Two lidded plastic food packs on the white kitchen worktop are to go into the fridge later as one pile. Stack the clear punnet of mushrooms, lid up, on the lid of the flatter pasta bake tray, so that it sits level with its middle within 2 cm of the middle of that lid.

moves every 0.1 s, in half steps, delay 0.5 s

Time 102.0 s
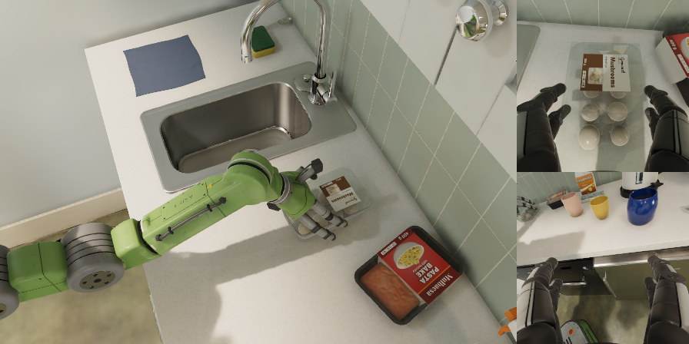C555 R453708207571555544539521410126t518426647i518574647m482574647r482426647e345698218 L525718383557578525540500408114t518568647i518438647m482441647r482576645e419687340

L527420465
L547432447
L560452433
L568468424
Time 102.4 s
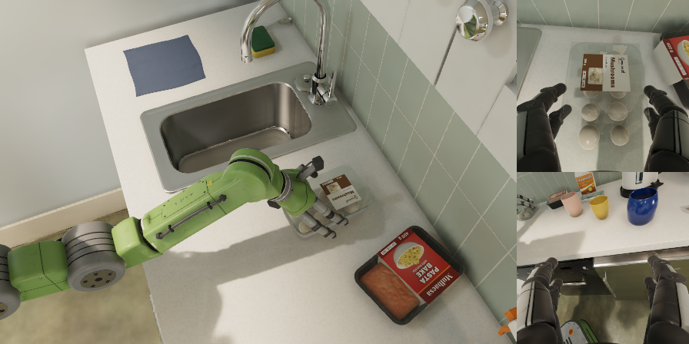C555 R453709207571555544539521410126t518426647i518574647m482574647r482426647e345698218 L525714382557578525540500408113t518568647i518439647m482442647r482575645e419686340

L569480422
L568490420
L568496420
L564500425501498498500
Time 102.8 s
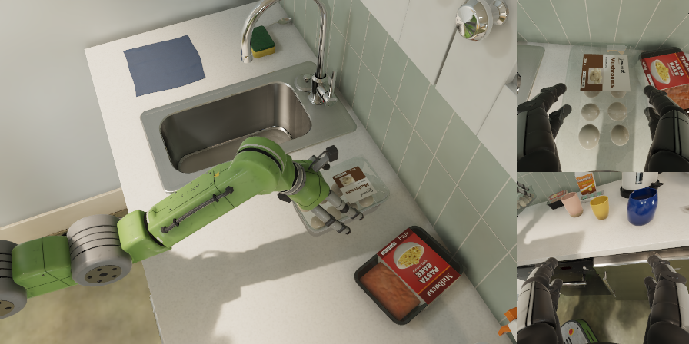C555 R453708207571555544539521410126t518426647i518574647m482574647r482426647e345698218 L531700376557578525540500409113t518568647i518439647m482442647r482575645e426677338

L558504433
L547512445
L535518457
L519524474r500491503
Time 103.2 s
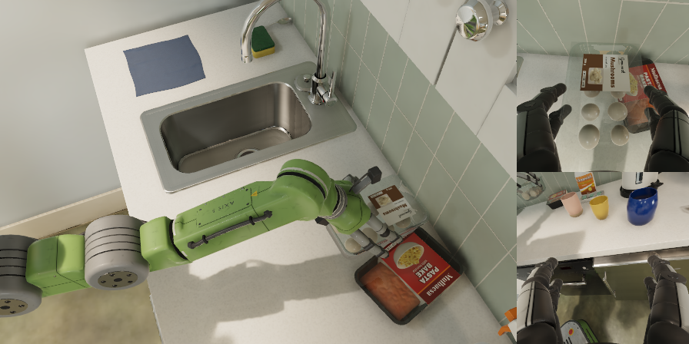C555 R453709207571555544539521410126t518426647i518574647m482574647r482426647e345698218 L547696360557579525541500409113t518568647i518439647m482442647r482575645e437666332

L507522488
L497514497
L496502499
hold
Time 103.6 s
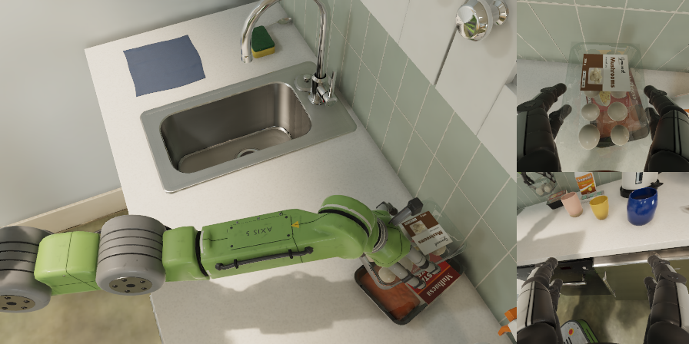C555 R453709207571555544539521410126t518426647i518574647m482574647r482426647e345698218 L560698347556578526542501409113t518568647i518439647m482442647r482575645e447654325

hold
hold
hold
hold
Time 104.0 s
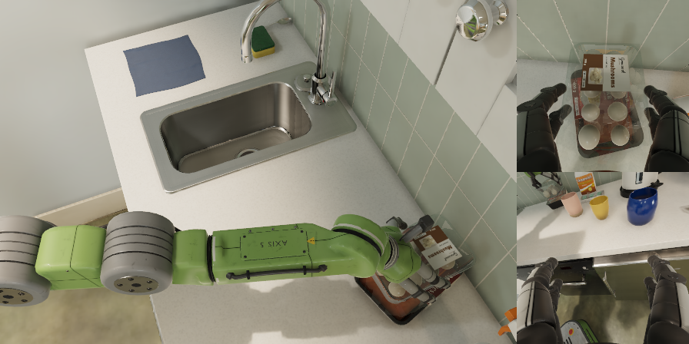C555 R453708207571555544539521410126t518426647i518574647m482574647r482426647e345698218 L564704343557578526541500409113t518568647i518439647m482443647r482575645e450649323

hold
hold
hold
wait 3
Li500519502r500493503
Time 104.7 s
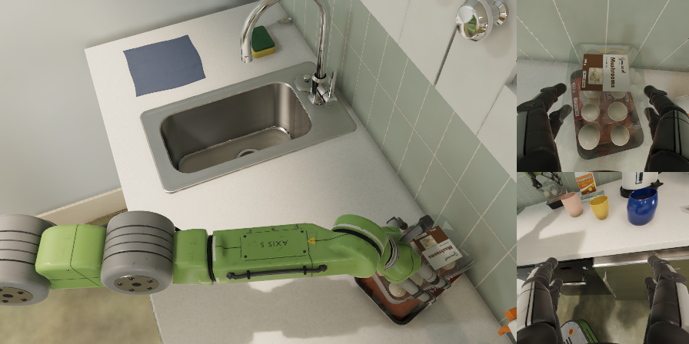C555 R453708207571555544539521410126t518426647i518574647m482574647r482426647e345698218 L564704343557578526541500409113t518568647i518439647m482443647r482576645e451648323

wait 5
L491496498
L491500498
L489504499
L489504499
L489506499498502499500
L491504498
L492504500500500500500
L493504498
L495502497
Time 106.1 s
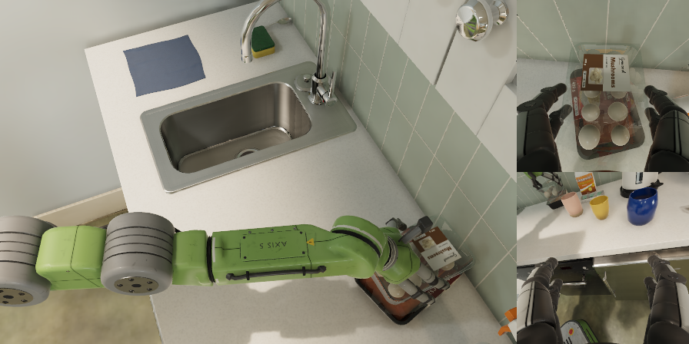C555 R453708207571555544539521410126t518426647i518574647m482574647r482426647e345698218 L564705343557578526541500409113t518568647i518439647m482443647r482576645e450650323

hold
hold
L494496500
hold
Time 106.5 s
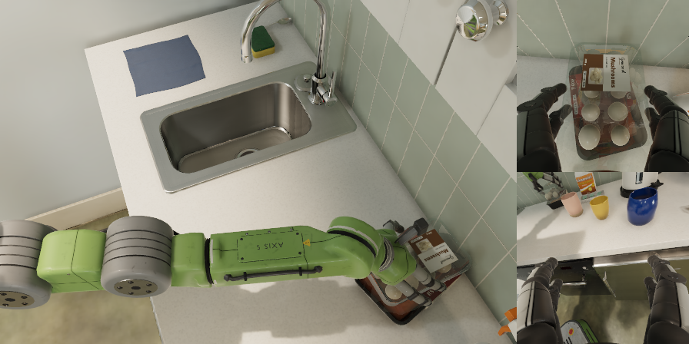C555 R453708207571555544539521410126t518426647i518574647m482574647r482426647e345698218 L563707343557578525541499409113t518568647i518439647m482443647r482576645e449652324

hold
hold
hold
hold
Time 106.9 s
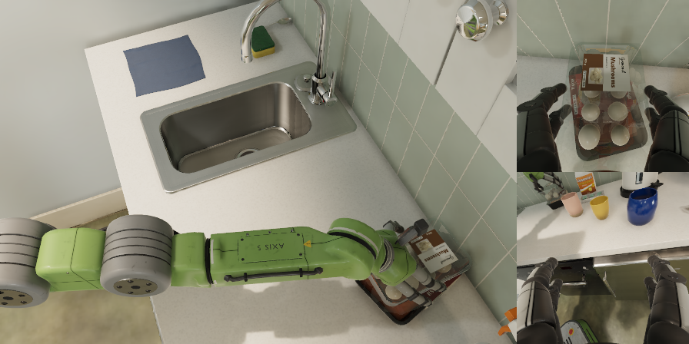C555 R453708207571555544539521410126t518426647i518574647m482574647r482426647e345698218 L563707343557578525541499409113t518568647i518439647m482443647r482576645e450652324

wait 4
Lt500490502i500513502m500509501r500495502
Lt500497501i500504501m500503501r500498501
Lt500501500i500499500m500499500r500501500
Lt500501500i500499500m500499500r500501500
Lt500502500i500498500m500499500r500501500
Lt500502500i500498500m500498500r500501500
Lt500505499i500491500m500491500r500504498
Lt500509497i500485497m500479496r500508495
L493498498t500513493i500482493m500475492r500513490
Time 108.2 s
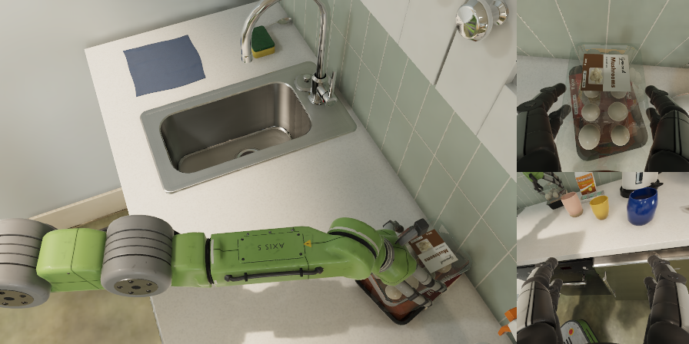C555 R453708207571555544539521410126t518426647i518574647m482574647r482426647e345698218 L563707343557578525541499409117t518570647i518437647m482441647r482579644e450652324

Lt500509495m500485493r500508494
Lm500494496r500502499
Lr500496503
Lr500495504
Lt500499500r500495503
L494492500r500497502
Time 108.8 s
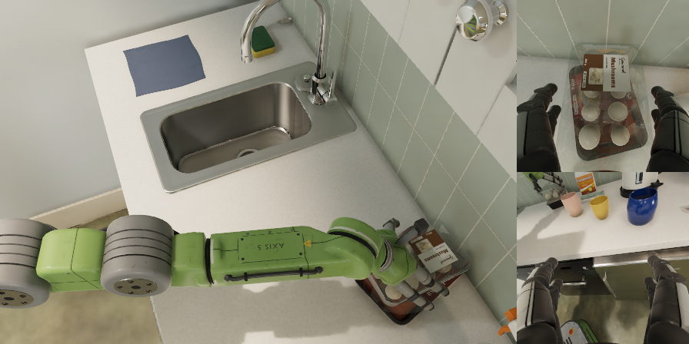C555 R453708207571555544539521410126t518426647i518574647m482574647r482426647e345698218 L563707343557578525541499409126t518580643i518423645m482421644r482586639e450652324

L489478497
L481462493
L467442487
L453428482
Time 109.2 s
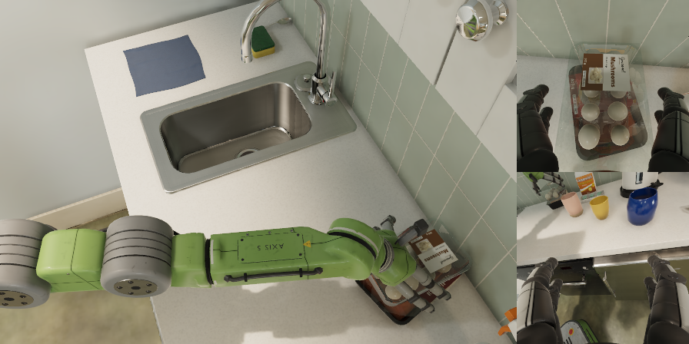C555 R453708207571555544539521410126t518426647i518574647m482574647r482426647e345698218 L563707343557578525541499409126t518585640i518416640m482416640r482587639e450652324

L441422475499500502500
L436422473
L440432473499500504500
L448448478
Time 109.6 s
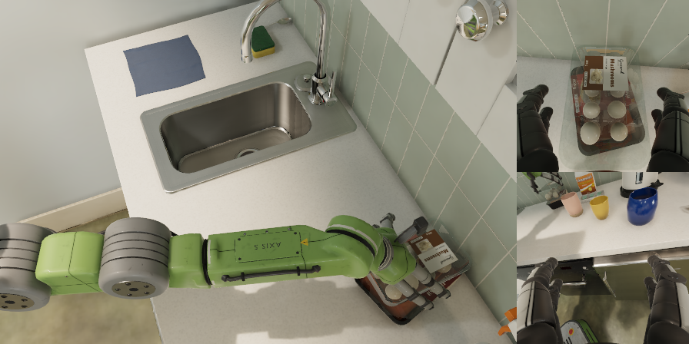C555 R453708207571555544539521410126t518426647i518574647m482574647r482426647e345698218 L562704343557578525541499409126t518584640i518416640m482416640r482584640e448654323

L460460483499498504500
L471472487
L483484492
hold
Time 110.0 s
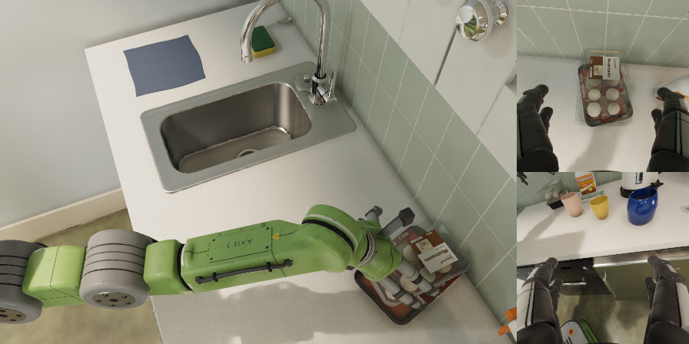C555 R453708207571555544539521410126t518426647i518574647m482574647r482426647e345698218 L551689338557578524541499409126t518584640i518416640m482416640r482584641e440658321

hold
hold
hold
hold
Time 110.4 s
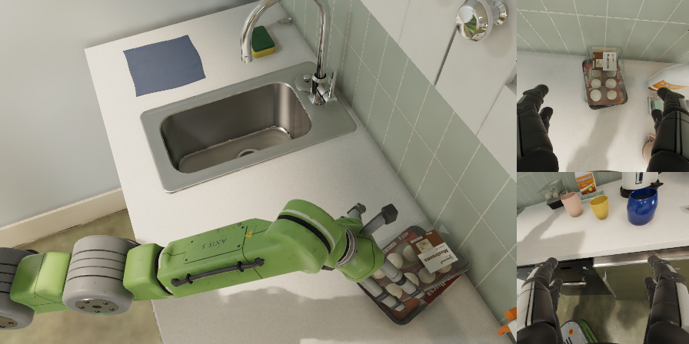C555 R453708207571555544539521410126t518426647i518574647m482574647r482426647e345698218 L543680334556579524541499409126t518584640i518416640m482416640r482584641e435658319

hold
hold
hold
hold
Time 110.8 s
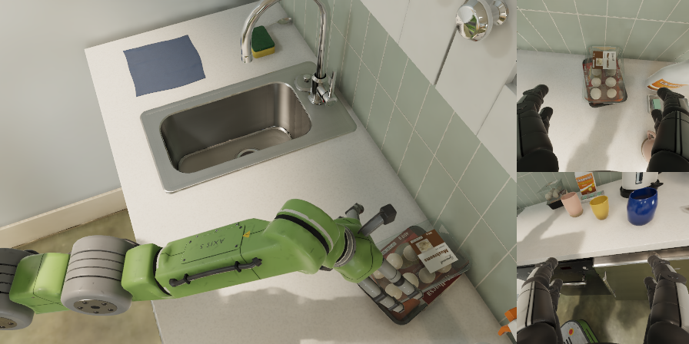C555 R453708207571555544539521410126t518426647i518574647m482574647r482426647e345698218 L542680334555580524541499409126t518584640i518416640m482416640r482584641e435658319

hold
hold
hold
hold
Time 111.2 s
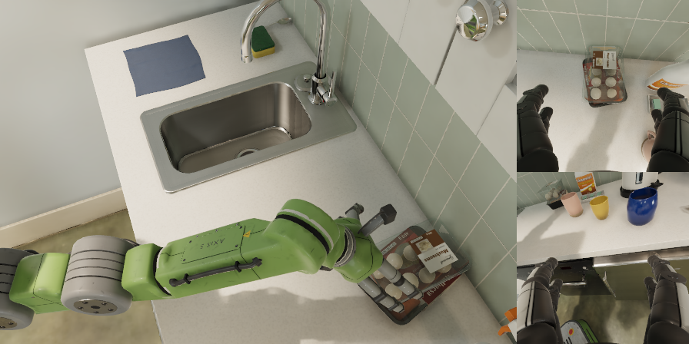C555 R453708207571555544539521410126t518426647i518574647m482574647r482426647e345698218 L542680334555580524541499409126t518584640i518416640m482416640r482584641e435658319

hold
hold
hold
hold
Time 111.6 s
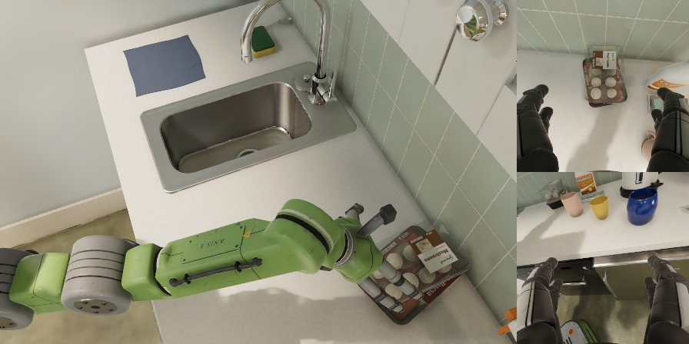C555 R453708207571555544539521410126t518426647i518574647m482574647r482426647e345698218 L542680334555580524541499409126t518584640i518416640m482416640r482584641e435658319

done
